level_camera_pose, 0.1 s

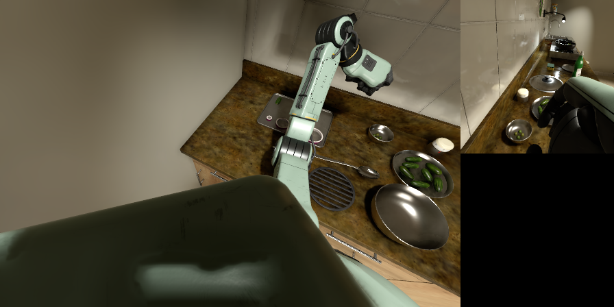R 472 409 545, 39 85 35, 79 -12 -60, 15, tips 22 32 129, 23 81 131, 8 52 89, -13 49 80. Base. Head 76 58. Camera 1526, 0 85 53, 100 0 0
R618602386539585535579488440015t500500500i500500500m500500500r500500500 B500500500 E500500

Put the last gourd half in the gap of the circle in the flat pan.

Ri500499500 B509500551
